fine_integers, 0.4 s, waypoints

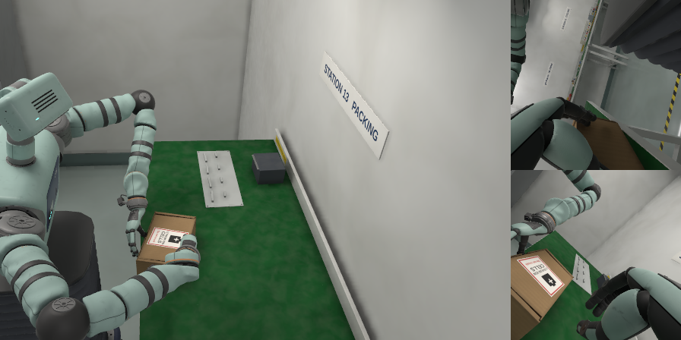R 473 -176 192, 9 36 -93, 24 90 37, 15, tips 13 26 104, 18 53 105, 4 53 105. L 338 -4 59, 32 -35 -88, 33 91 -24, 81, tips 14 11 103, 18 -88 105, 4 -91 105. Base. Camera 399 -1019 1123, 21 78 -59, 98 -19 11
47278,-17591,19165,3898,30142,5827,1529,1306,2551,10407,1763,5339,10519,370,5342,10473,33780,-402,5866,4042,27008,-4328,8060,1402,1086,10321,1757,-8772,10471,406,-9064,10542,0,0,0

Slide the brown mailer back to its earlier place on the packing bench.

47291,-17587,19112,3901,30149,5827,1546,1318,2516,10416,1761,5360,10525,367,5329,10472,37268,-2070,5804,2036,26289,-3819,8060,808,1088,10281,1752,-8862,10448,201,-8883,10606,2,4,0
